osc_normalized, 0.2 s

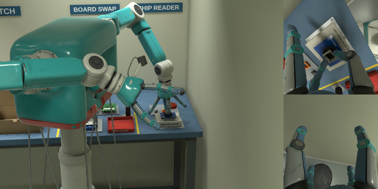R 425 -330 475, 84 22 -50, 6 -94 -32, 126, tips 0 -73 123, 72 0 123, 0 72 123, -72 0 123. L 242 534 69, 9 5 -100, 49 -87 0, 20, tips 0 16 123, 89 0 115, 0 -17 123, -89 0 114. Base. Camera 705 -1465 993, -26 89 -38, 96 28 -1

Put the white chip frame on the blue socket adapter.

[0.000, 0.000, 0.000, 0.000, 0.000, 0.000, -1.00, 0.000, 0.000, 0.000, 0.000, 0.000, 0.000, 0.000, 0.000, 0.000, 0.000, 0.000, 0.000, 0.002, 0.005, -0.018, 0.001, 0.001, -0.005, 0.92, 0.000, 0.000, 0.000, 0.000, 0.000, 0.000, 0.000, 0.000, 0.000, 0.000, 0.000, 0.000, 0.000, 0.000, 0.000]
